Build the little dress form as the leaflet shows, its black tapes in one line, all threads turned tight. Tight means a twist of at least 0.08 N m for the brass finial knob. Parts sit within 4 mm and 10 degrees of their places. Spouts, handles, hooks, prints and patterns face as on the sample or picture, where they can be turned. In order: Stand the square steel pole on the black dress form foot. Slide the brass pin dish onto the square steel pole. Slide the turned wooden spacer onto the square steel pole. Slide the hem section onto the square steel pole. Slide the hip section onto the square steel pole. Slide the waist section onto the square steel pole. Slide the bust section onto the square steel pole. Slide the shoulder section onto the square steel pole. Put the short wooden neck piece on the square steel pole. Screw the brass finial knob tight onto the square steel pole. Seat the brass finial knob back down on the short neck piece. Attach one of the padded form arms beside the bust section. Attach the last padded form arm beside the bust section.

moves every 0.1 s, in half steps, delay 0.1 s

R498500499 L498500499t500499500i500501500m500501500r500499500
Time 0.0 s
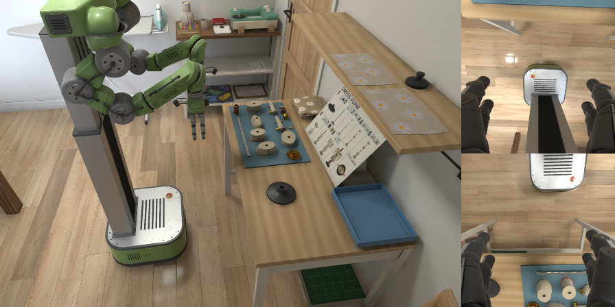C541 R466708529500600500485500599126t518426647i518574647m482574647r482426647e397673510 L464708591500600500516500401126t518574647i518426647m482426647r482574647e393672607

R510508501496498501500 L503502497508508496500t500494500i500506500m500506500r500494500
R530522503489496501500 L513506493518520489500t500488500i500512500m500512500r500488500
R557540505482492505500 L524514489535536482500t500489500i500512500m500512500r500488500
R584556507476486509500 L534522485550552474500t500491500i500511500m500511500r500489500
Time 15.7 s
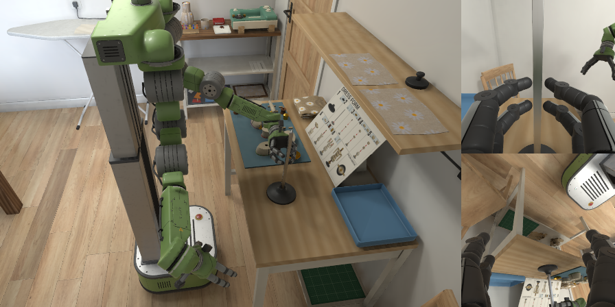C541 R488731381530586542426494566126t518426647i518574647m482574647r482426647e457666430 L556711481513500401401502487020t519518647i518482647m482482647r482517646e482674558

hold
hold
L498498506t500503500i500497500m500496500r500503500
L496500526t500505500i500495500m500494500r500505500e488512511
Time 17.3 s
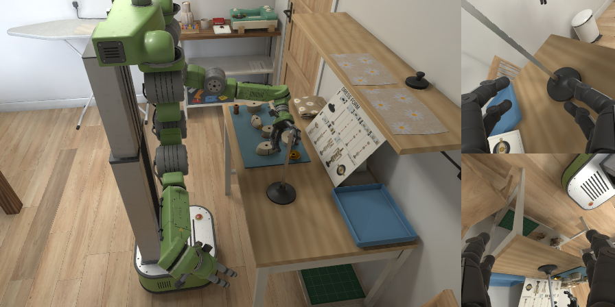C541 R488731381530586542426494566126t518426647i518574647m482574647r482426647e457667430 L560719511501545411438570534077t519547647i518453647m482453647r482547646e484674567

L516518543542530440500
L517516541542532440500
L515516540541532442500
L514518542541532442500
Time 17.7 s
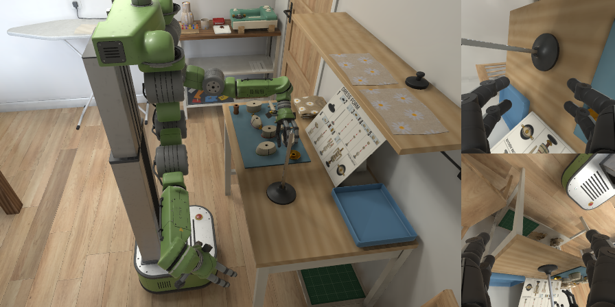C541 R488731381530586542426494566126t518426647i518574647m482574647r482426647e457667430 L564723521508567427482573566077t519547647i518453647m482453647r482547646e482676567

L513520544541534442500
L513524546543534442500
L513530546543534444500
L513536546542534446500
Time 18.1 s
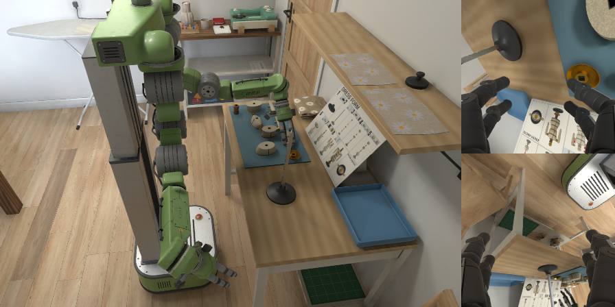C541 R488731381530586542426494566126t518426647i518574647m482574647r482426647e457667430 L568728530524580445528548583077t519547647i518453647m482453647r482547646e476681566

L511540545541532450500
L507538538534526458500
L504532528524518470500
L501518517513510485500
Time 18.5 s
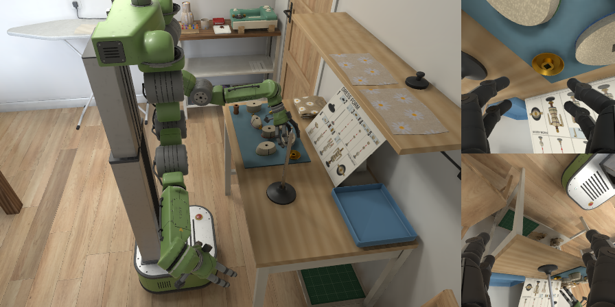C541 R488731381530586542426494566126t518426647i518574647m482574647r482426647e457667430 L571736540542582461558509581077t519547647i518453647m482453647r482547646e468689566

L498506506504502495500
hold
hold
L506518494
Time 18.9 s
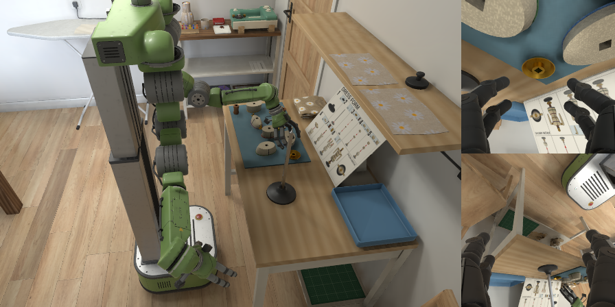C541 R488731381530586542426494566126t518426647i518574647m482574647r482426647e457667430 L572738541546581464561501579077t519547647i518453647m482453647r482547646e466691566

L517540485501498498500
L526552479
L528554477
L525544481
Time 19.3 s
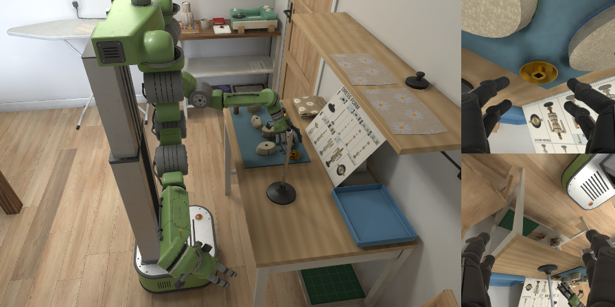C541 R488731381530586542426494566126t518426647i518574647m482574647r482426647e457667430 L575745539547581464561500579077t519547647i518453647m482453647r482547646e469691565

L517532486500498500500
L506514494
L500504500
hold
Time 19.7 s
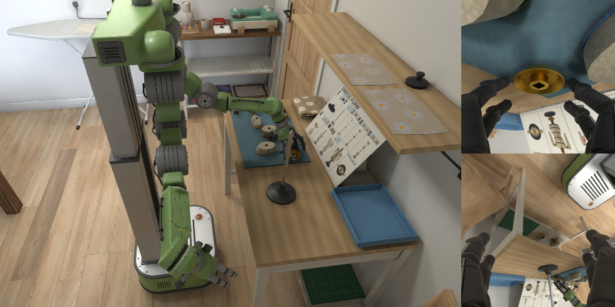C541 R488731381530586542425494566126t518426647i518574647m482574647r482426647e457667430 L580753535547581465560500580077t519547647i518453647m482453647r482547646e474691564

L497500501t500494500i500506500m500505500r500494500
Lt500488500i500511500m500511500r500488500
Lt500497500i500505500m500504500r500495500
Lt500495499i500510499m500508499r500492499
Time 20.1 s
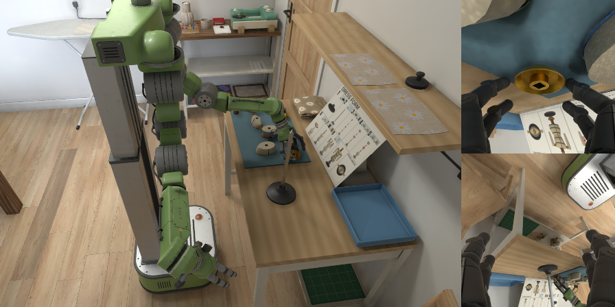C541 R488731381530586542426494566126t518426647i518574647m482574647r482426647e457667430 L579753535547581464560500580070t519542647i518455646m482457647r482542646e474691564

Lt500494499i500511499m500508499r500492499
hold
Lt500494500i500510500m500507500r500494500
Lt500493500i500511500m500505500r500495500
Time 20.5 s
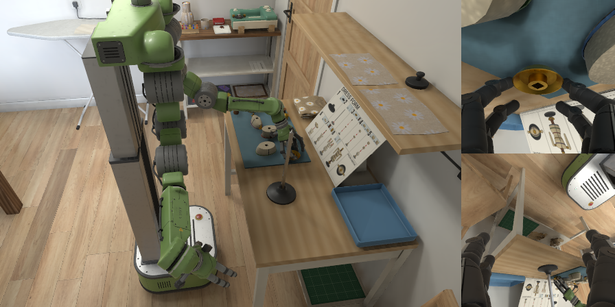C541 R488731381530586542426494566126t518426647i518574647m482574647r482426647e457667430 L579753535547581465560500580061t519538646i518460646m482466646r482533646e474691564

hold
Li500511499
L499494502
L499484502t500495499i500509499m500498500r500502500
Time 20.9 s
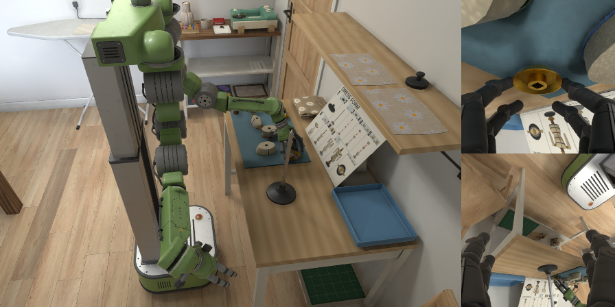C541 R488731381530586542426494566126t518426647i518574647m482574647r482426647e457667430 L579752535547581465560500580060t519537647i518460647m482471646r482528646e474691564

L499464502t500499500i500503500m500493501r500507501
L498442499
L497430501t500496499i500506499m500497500r500503500
L497430501t500493499i500510499m500504499r500496499
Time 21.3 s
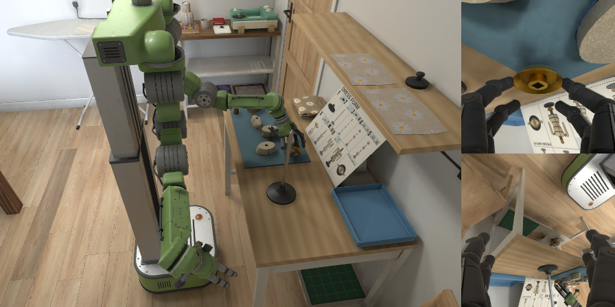C541 R488731381530586542425494566126t518426647i518574647m482574647r482426647e457667430 L580744535547581465560500580061t519538647i518460647m482465647r482534646e473690564

L497448501i500511499m500506499r500494499
Lt500493499
L499494502
Lt500493499i500508499m500502500r500498500
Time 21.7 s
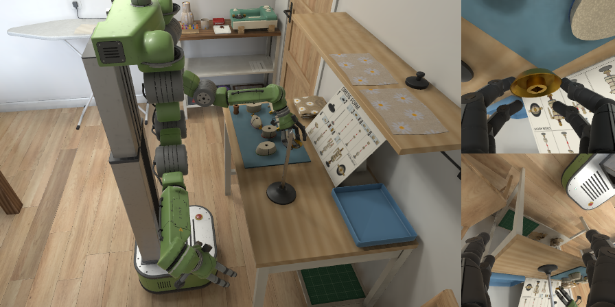C541 R488731381530586542426494566126t518426647i518574647m482574647r482426647e457667430 L579736535547581465560500580056t519536647i518464647m482470646r482529645e473688564

Lt500495499i500506499m500500501r500500501
Lt500496500i500505500m500498501r500502501
L496496499t500497500i500504500r500503501
L493478489500502500500m500497500r500503500
L488456477r500503500
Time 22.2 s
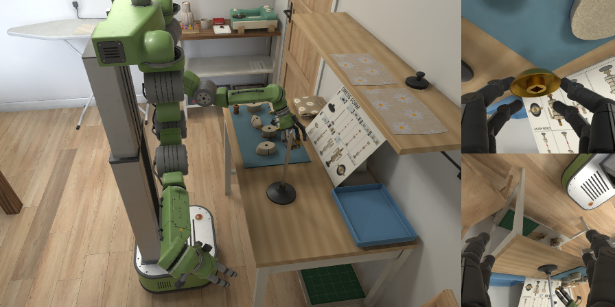C541 R488731381530586542426494566126t518426647i518574647m482574647r482426647e457667430 L579735535547581465560500580056t519536647i518463647m482470647r482530646e473688564

L482430463502502501500t500498500i500504500m500498500
L476410450503504499500
L474398444m500499500
L471394440503502499500i500503499r500501500
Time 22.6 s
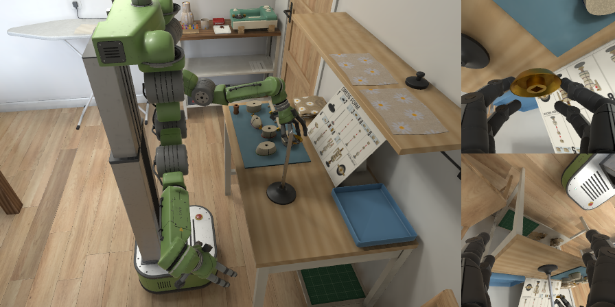C541 R488731381530586542426494566126t518426647i518574647m482574647r482426647e457667430 L576720526547581465562498579057t519536647i518463647m482468647r482532646e472685561

L469392440503502499500m500499500
L469390440501504496500
L468392442501504496500
L468394442501502496500
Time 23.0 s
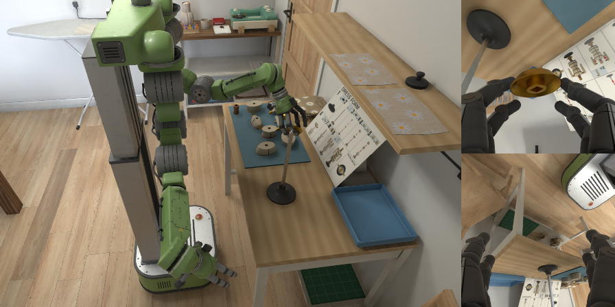C541 R488731381530586542425494566126t518426647i518574647m482574647r482426647e457667430 L570698514548581465563496578057t519536647i518463647m482467647r482533646e472679557

L466394441501502496500
L465394439502502494500
L467400433502500494500
L470410423502500492500
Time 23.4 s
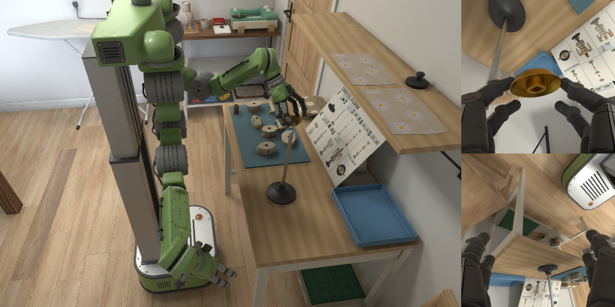C541 R488731381530586542425494566126t518426647i518574647m482574647r482426647e457667430 L563676501551579466563492577057t519536647i518463647m482467647r482533646e473671550

L475430413504500493500
L481456406504498495500
L488492425503496497500
L495520455503496497500
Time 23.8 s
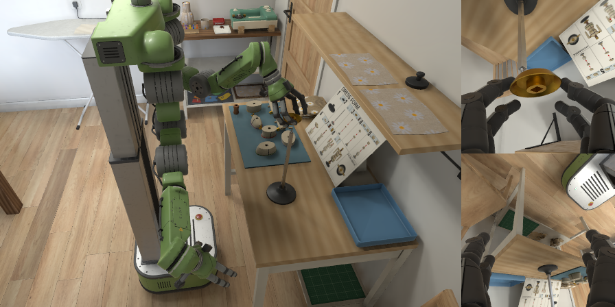C541 R488731381530586542426494566126t518426647i518574647m482574647r482426647e457667430 L559664482555578469562487578057t519536647i518463647m482467647r482533646e475662539

L497520482
L497506497
hold
hold
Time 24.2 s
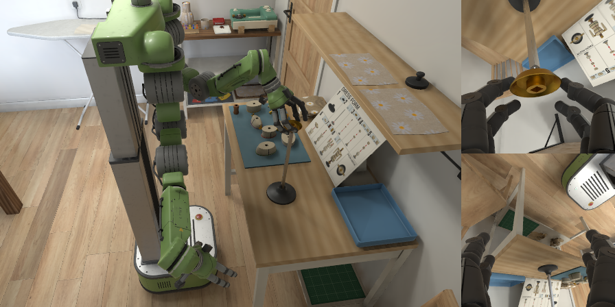C541 R488731381530586542426494566126t518426647i518574647m482574647r482426647e457667431 L559667478556578471560486578057t519536647i518463647m482467647r482533646e475663536

L499508504503500499500
L499518504503498499500
L499526504
L497528503500498500500
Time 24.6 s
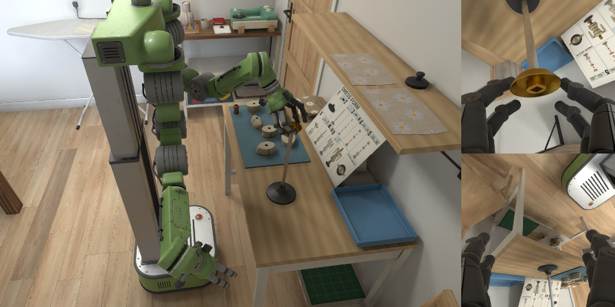C541 R488731381530586542426494566126t518426647i518574647m482574647r482426647e457667430 L559670478556578472560484579057t519536647i518463647m482467647r482533646e474664536

L497532503
L497536503
L497548503
L497558501
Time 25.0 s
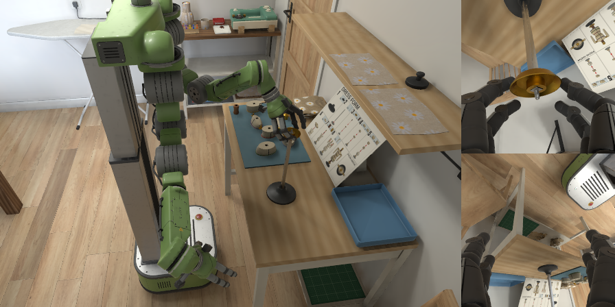C541 R488731381530586542426494566126t518426647i518574647m482574647r482426647e457667431 L559677478556578473559485579057t519536647i518463647m482467647r482533646e473667537

L497566501
L497568501
L497568503
L497568501
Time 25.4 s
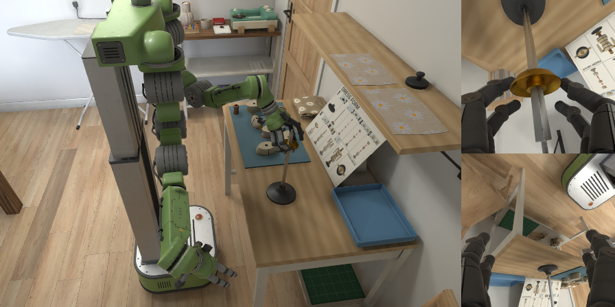C541 R488731381530586542426494566126t518426647i518574647m482574647r482426647e457667430 L559691478556578473559485579057t519536647i518463647m482467647r482533646e470674540

L497568501
L497568501
L496566501
L497568503
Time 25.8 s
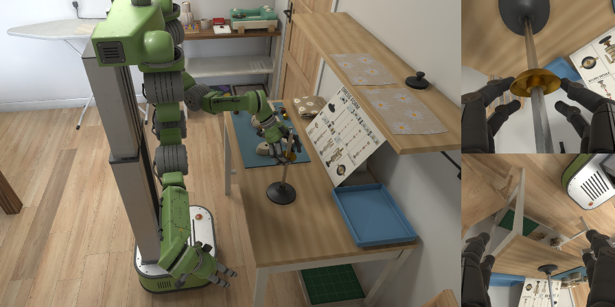C541 R488731381530586542426494566126t518426647i518574647m482574647r482426647e457667430 L559706478556578473559485579057t519536647i518463647m482467647r482533646e467680542

L497568503
L497568503
L497568501
L497568501
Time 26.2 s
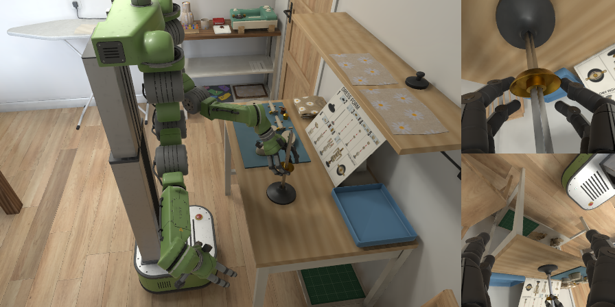C541 R488731381530586542426494566126t518426647i518574647m482574647r482426647e457667430 L559721478556578473559485579057t519536647i518463647m482467647r482533646e465684544

L497566501
L496566501
L497566501
L497562501
